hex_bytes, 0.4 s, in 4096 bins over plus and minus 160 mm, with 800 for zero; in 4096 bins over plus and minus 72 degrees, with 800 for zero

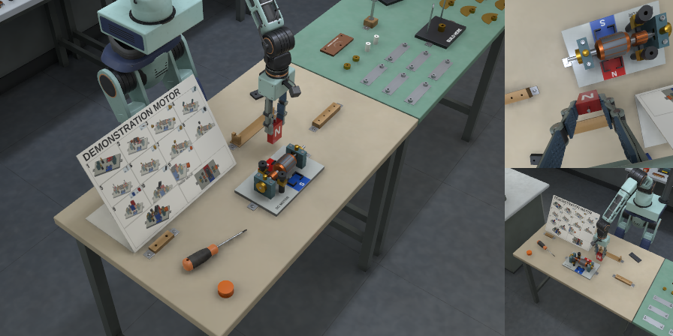R 67 1195 1388, 0 100 0, -63 0 -78, 44. Base. Camera 1301, 0 71 71, 100 0 0

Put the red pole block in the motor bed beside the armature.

A55B5C7808038047E6C08800800800
